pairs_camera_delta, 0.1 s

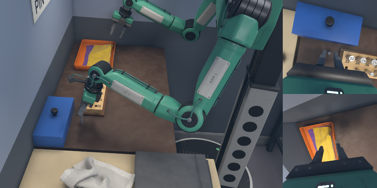R -141 -341 1734, -39 74 55, 92 31 24, 45. L -246 65 1256, -45 71 54, -1 -61 79, 26. Base. Camera 899, 8 -80 -60

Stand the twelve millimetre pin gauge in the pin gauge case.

R: position x=+0 y=+0 z=+0 rotation rx=-0.1 ry=+0.0 rz=+0.0 | L: position x=+0 y=+2 z=+1 | base forward=+0 left=+0 turn_left=+0.0
